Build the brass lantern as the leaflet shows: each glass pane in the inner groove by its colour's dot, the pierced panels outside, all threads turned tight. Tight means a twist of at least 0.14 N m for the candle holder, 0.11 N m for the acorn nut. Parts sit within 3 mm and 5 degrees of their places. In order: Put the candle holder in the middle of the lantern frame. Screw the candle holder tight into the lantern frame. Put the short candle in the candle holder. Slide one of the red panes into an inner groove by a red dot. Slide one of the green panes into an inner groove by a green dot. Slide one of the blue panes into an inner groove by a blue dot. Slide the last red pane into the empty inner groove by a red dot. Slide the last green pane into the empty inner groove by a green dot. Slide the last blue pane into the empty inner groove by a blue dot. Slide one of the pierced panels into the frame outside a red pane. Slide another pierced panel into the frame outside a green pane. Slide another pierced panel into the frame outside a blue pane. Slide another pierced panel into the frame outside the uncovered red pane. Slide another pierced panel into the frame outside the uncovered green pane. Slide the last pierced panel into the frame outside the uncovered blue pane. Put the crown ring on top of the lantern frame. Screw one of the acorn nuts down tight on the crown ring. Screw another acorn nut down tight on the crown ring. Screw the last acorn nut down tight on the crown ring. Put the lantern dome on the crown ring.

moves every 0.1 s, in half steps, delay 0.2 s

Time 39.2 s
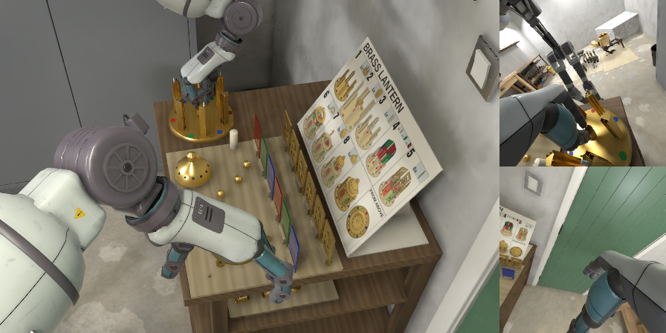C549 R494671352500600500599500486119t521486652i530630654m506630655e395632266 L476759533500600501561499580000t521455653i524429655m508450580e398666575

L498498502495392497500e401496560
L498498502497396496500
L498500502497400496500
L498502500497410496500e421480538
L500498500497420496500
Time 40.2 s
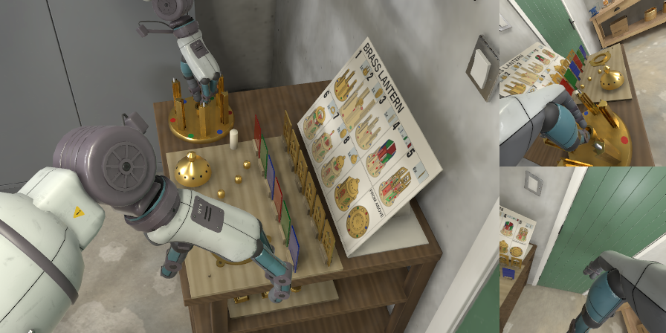C549 R493671352500600500599500486119t521486652i530630654m506630655e395632266 L476758534500600500424500565000t521455653i524429655m508450580e365655594

L500500498500456498500e467536506
L498502500500452498500e460556503
L500498502502446498500
L498502500502440500500
L500500500502434500500
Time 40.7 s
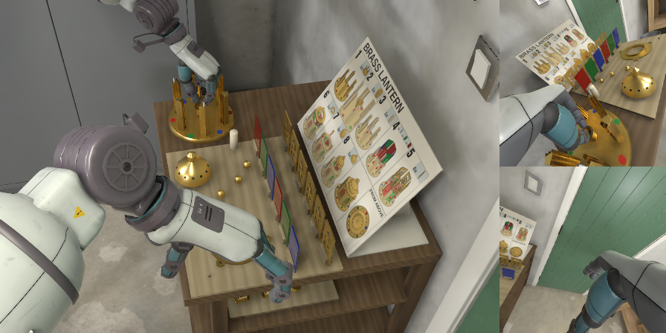C549 R493671352500600500599500486119t521486652i530630654m506630655e395632266 L475759534500600499402500520000t521455653i524429655m508450580e358663595

L500500498502426500500
L500502498502414500500
L500502500504404499500e547552469
L500502500504398501500
L500500498504396501500e581554451
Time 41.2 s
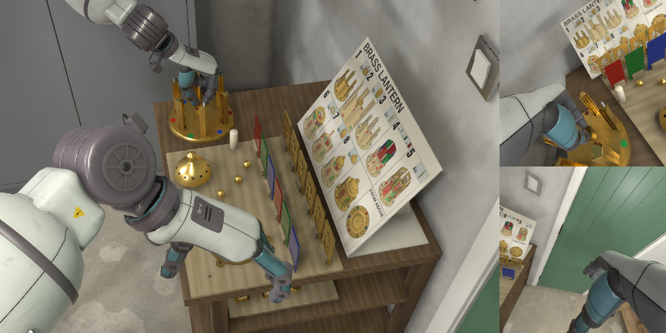C549 R493671352500600500599500486119t521486652i530630654m506630655e395632266 L475759534501600497417499444000t521455653i524429655m508450580e361676591

L497504496505394503500e592544445
L499500496505406503500
L502498498505440503500e556524460
L498504498503468506500
L498500498503480504500
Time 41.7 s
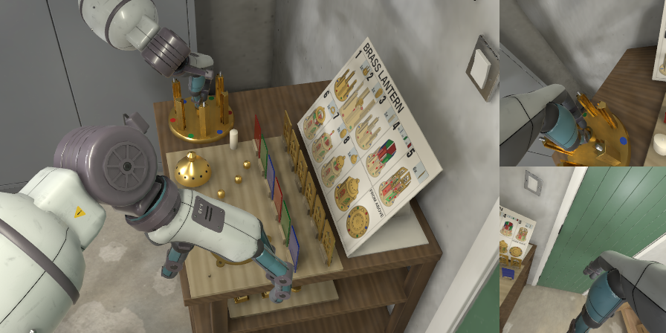C549 R494671352500600500599500486119t521486652i530630654m506630655e395632266 L475759534502600498479499402000t521455653i524429655m508450580e379687579

L498502498502486502500
L500508498
L500514500
L500516500500502502500
L498512500500506502500
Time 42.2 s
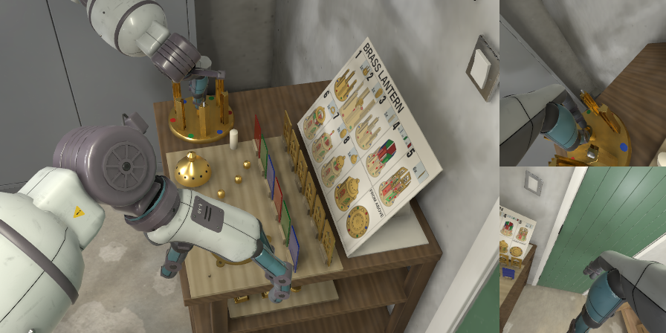C549 R493671352500600500599500486119t521486652i530630654m506630655e395632266 L475760534501600499488500401000t521455653i524429655m508450580e382689577

L498514500500510500500
L498514500498518500500
L500512500498530502500
L500512498498544502500
L500512498498560502500
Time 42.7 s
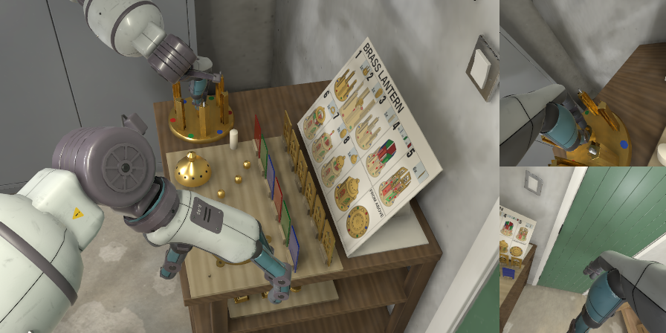C549 R493671352500600500599500486119t521486652i530630654m506630655e395632266 L475760534501600500470501405000t521456653i524430654m508450580e379687579

L498512500498576500500
L498512500496592501500
L498512500496602503500e425450548
L498512500496604501500e434446542
L496512501496598501500e447450534
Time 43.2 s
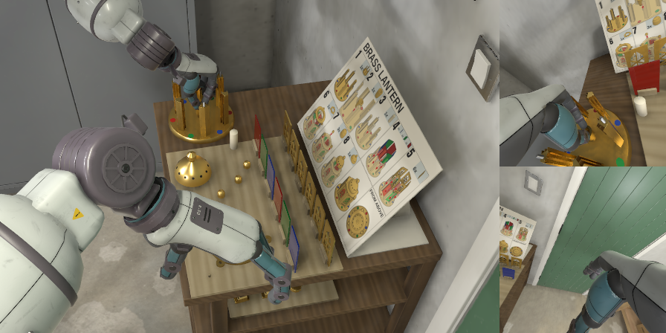C549 R493671352500600500599500486119t521486652i530630654m506630655e395632266 L475760533500600501415501447000t521456653i525431654m508450580e364677589

L496512503496586501500e467456522
L496512503498576500500e488456514
L498512502498564500500
L498512502498556502500
L498512502498552502500
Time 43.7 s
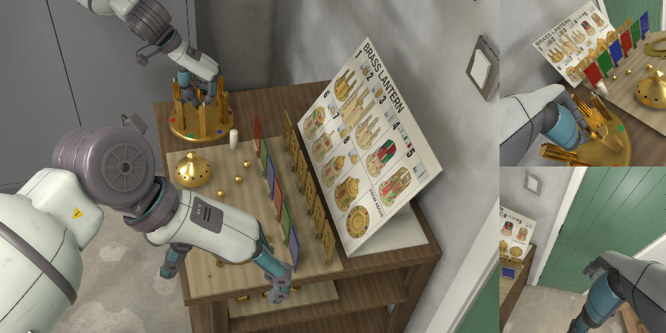C549 R493671352500600500599500486119t521486652i530630654m506630655e395632266 L475760533501600500404501526000t521456653i524430654m508450580e358664595

L498512502498548502500
L501512504498544502500
L501512504500544502500
L500512502500548502500e525502492
L500512502500550502500e527510489
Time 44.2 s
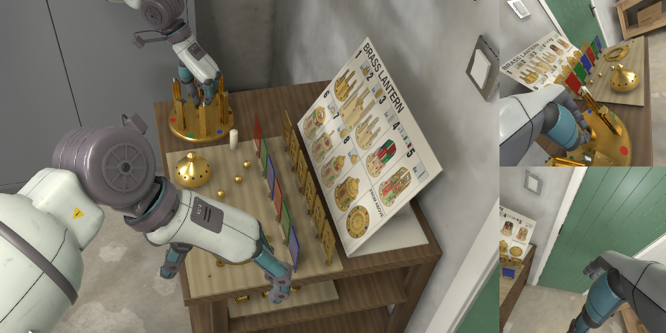C549 R493671352500600500599500486119t521486652i530630654m506630655e395632266 L476760533502600500421501561000t522456653i524430654m508450580e363659595

L500512502500554502500e526524485
L498512500500564502500e533532482
L498512500500572502500e548530475
L498508500502584502500e565526466
L498508498502594502500e582520457
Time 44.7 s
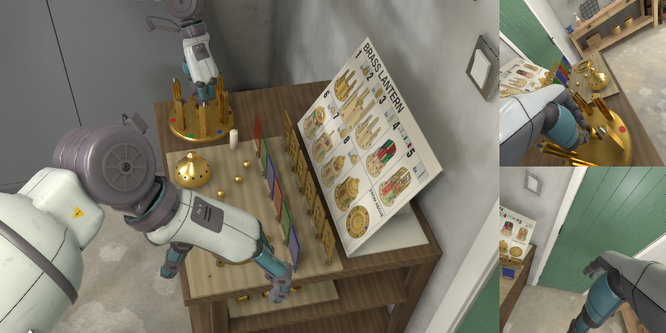C549 R493671352500600500599500486119t521486652i530630654m506630655e395632266 L476760534502600499473501596000t521455653i524428655m508450580e371664591

L498510498500600502500e593514449
L500510500502604502500e597508442
L500508500505608503500e597502438
L498508500505608503500e591498439
L498510500504608501500e579492443
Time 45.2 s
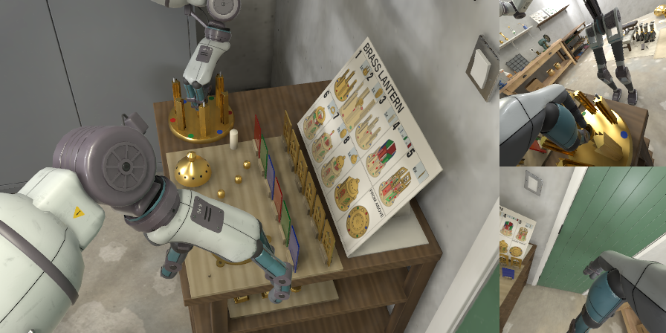C549 R493671352500600500599500486119t521486652i530630654m506630655e395632266 L475761533503600498556500583000t521455653i524428655m508450580e394667578

L500508502504604501500e564486450
L500508502504586501500e548486463
L498508502504566501500e532488474
L499508504502552502500e521490482
L501508504502538500500
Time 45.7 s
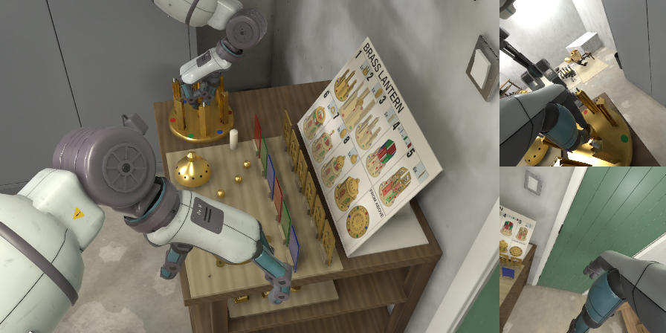C549 R493671352500600500599500486119t521486652i530630654m506630655e395632266 L475761532501600499600499508000t521455653i524428655m508450580e408663568

L500508502502520500500
hold
hold
L502498502500498500500
L500488502500496500500
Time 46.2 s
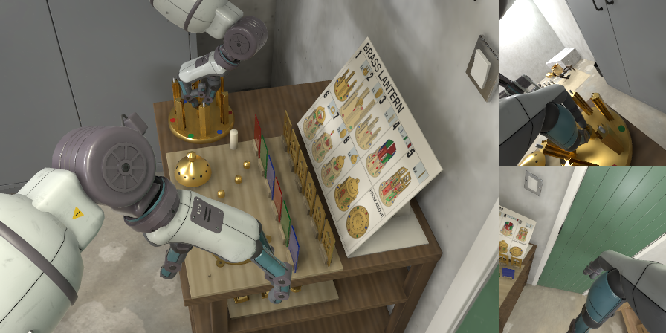C549 R493671352500600500599500486119t521486652i530630654m506630655e395632266 L475761532501600499600499495000t521455653i524428655m508450580e410662566

L500488502500488500500
L500496500500478500500
L500502498500462500500
L502502500500444500500e480510516
L502502502498422498500
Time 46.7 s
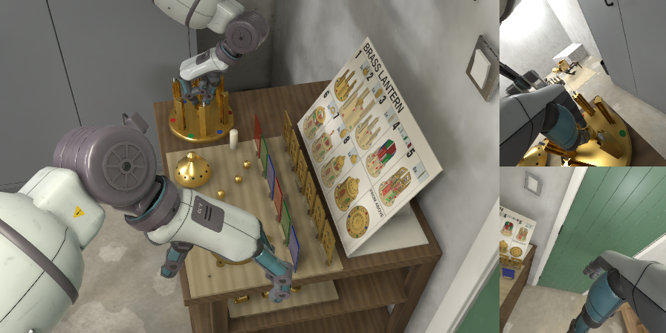C549 R493671352500600500599500486119t521486652i530630654m506630655e395632266 L475759532501600500599499513000t521455653i524428655m508450580e408663568

L500502502498402498500e448514540
L498500502498394500500
L500498502498392498500e421508557
L498504500498392498500
L500498502498392498500e403498560
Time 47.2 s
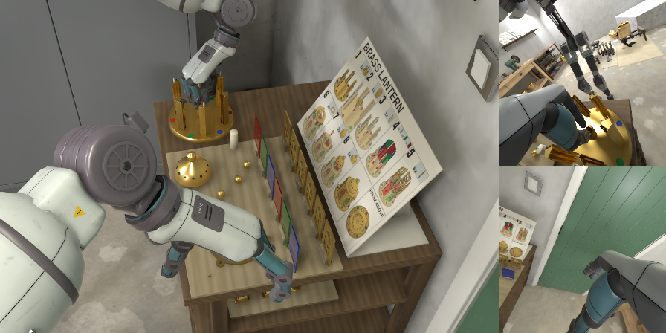C549 R493671352500600500599500486119t521486652i530630654m506630655e395632266 L475759533500600501543499590000t521455653i524428655m508450580e394666578

L500496502497396496500
L498500502497400496500e407482549
L496502501495410497500
L498498500497420494500e436472529
L498500500499432496500
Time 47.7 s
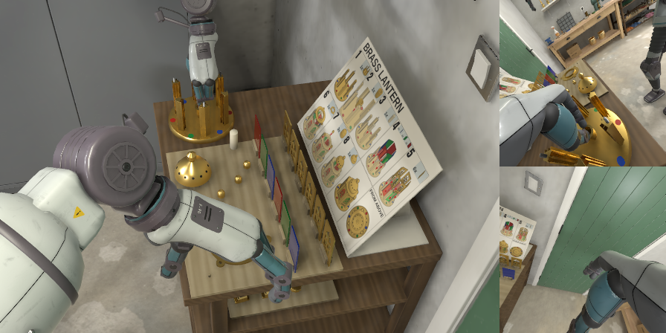C549 R493671352500600500599500486119t521486652i530630654m506630655e395632266 L475759534499600500454499589000t521455653i524428655m508450580e371662591

L500498500499444496500e476458514
L498502498498450498500
L500498498500454498500
L498500498500458498500e481498507
L498500498500458498500e468530506
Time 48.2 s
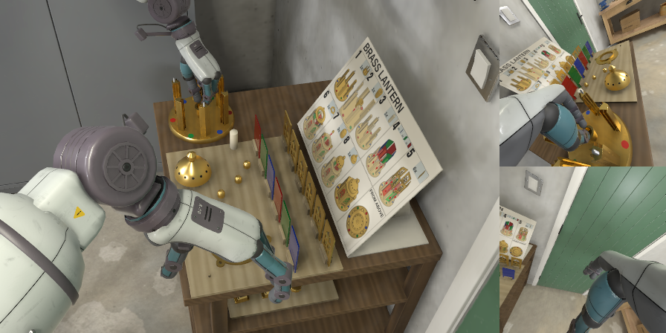C549 R493671352500600500599500486119t521486652i530630654m506630655e395632266 L476759533500600500417500555000t521455653i524428655m508450580e365653595

L496502499500452500500e460556503
L500500502502446498500
L498504502502442498500
L500500500502436498500
L500500500502426500500
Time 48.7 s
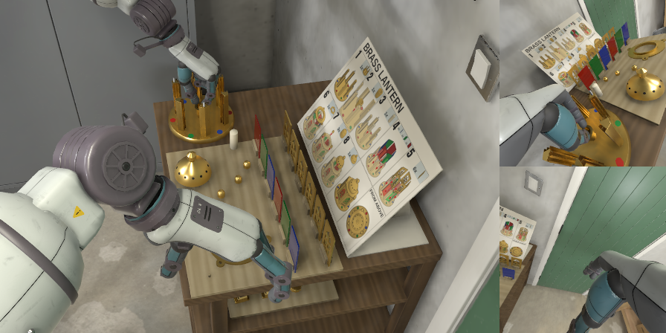C549 R493671352500600500599500486119t521486652i530630654m506630655e395632266 L475759534500600498401500515000t521455653i524428655m508450580e357664595

L500500498502416500500
L500500498504406499500e548550473
L500502498504398501500
L502500500504396501500e581554451
L502500498505394503500e590542446
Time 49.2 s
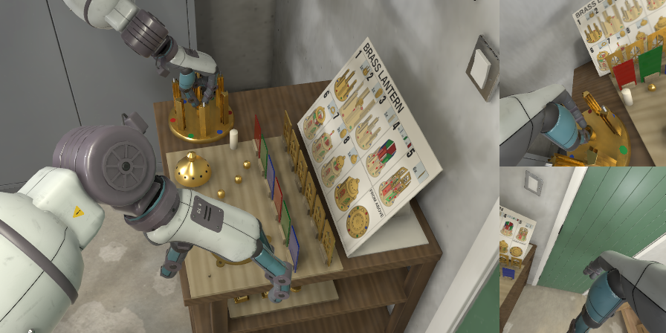C549 R493671352500600500599500486119t521486652i530630654m506630655e395632266 L475759534501600497428499431000t521455653i524428655m508450580e365678589

L500500498505404503500e586536444
L497502496505436503500
L497502496503466506500
L498500498503478504500
L498502500502484502500
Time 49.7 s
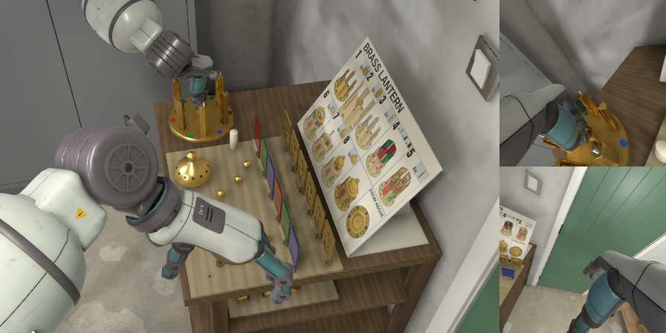C549 R494671352500600500599500486119t521486652i530630654m506630655e395632266 L475759533502600498481498402000t521455653i524428655m508450580e380686579

L500508498
L502512500500500502500
L500514500500502502500
L498514500500506502500
L498514500500510500500e497494505
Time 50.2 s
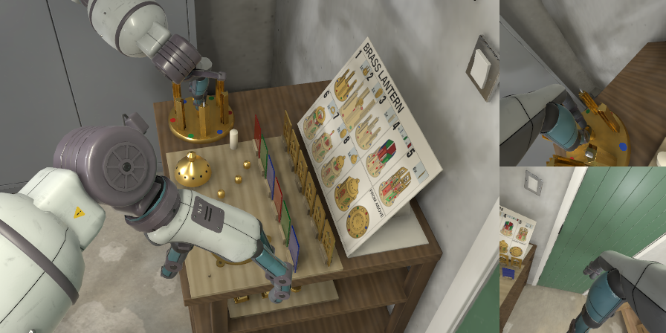C549 R493671352500600500599500486119t521486652i530630654m506630655e395632266 L475760533501600499487499401000t521455653i524429655m508450580e382688577

L498514500500516500500
L500514500498528502500
L500512498498542502500
L500514498498558500500
L498514500496574501500
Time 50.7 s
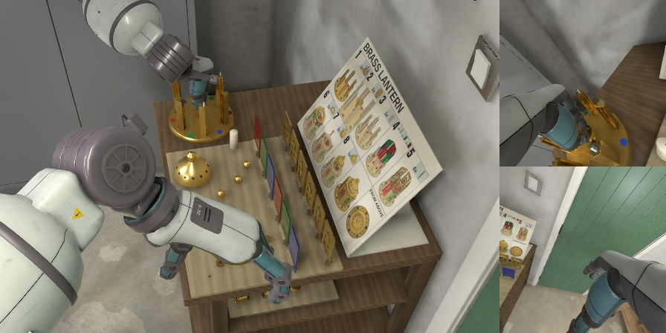C549 R493671352500600500599500486119t521486652i530630654m506630655e395632266 L475761534501600500467501406000t521456653i524430654m508450580e379685580

L498512500496592503500
L498512500498602502500
L496512501498604500500e430450541
L496512501496600501500e445448534
L496514503496590501500e466452524
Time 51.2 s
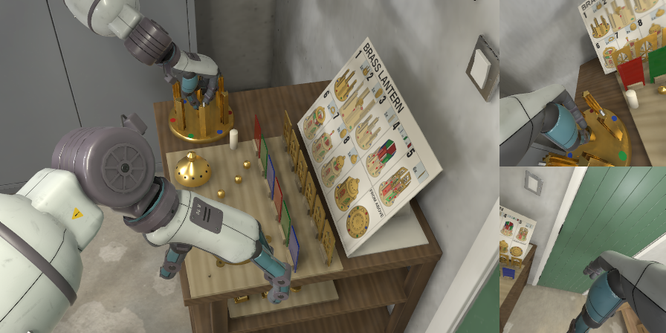C549 R493671352500600500599500486119t521486652i530630654m506630655e395632266 L475760533500600501407501462000t521456653i524430654m508450580e362674591

L496514501496578501500e487456517
L498512502496566501500e502458510
L498512502498556502500
L498512502498552502500
L498512502498548502500
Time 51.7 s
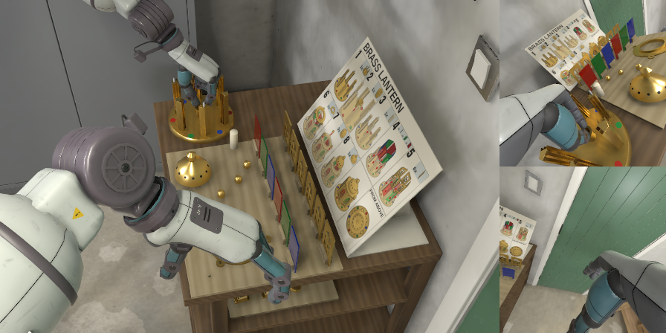C549 R493671352500600500599500486119t521486652i530630654m506630655e395632266 L475760533501600500406501535000t521456653i524430654m508450580e359661595

L501512504500546500500
L501512504500546502500e525490494
L501512504500546502500e525502492
L500512502500546502500e521518490
L498512500500552502500e522530486
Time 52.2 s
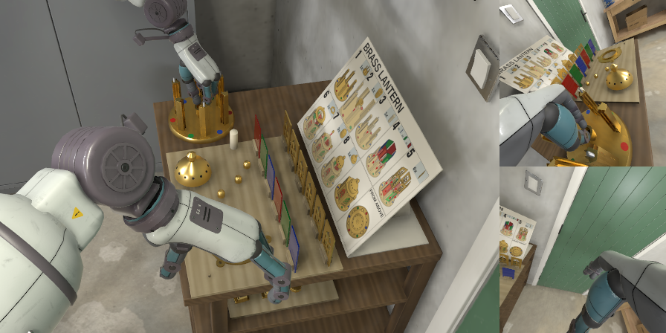C549 R493671352500600500599500486119t521486652i530630654m506630655e395632266 L476760533502600500430501571000t522456653i524430654m508450580e365657594

L498512500500562502500e531534482
L500510500500572502500e546530476
L498510498500582502500e563528467
L498510498500592502500e578522458
L498510498502600502500e591516450
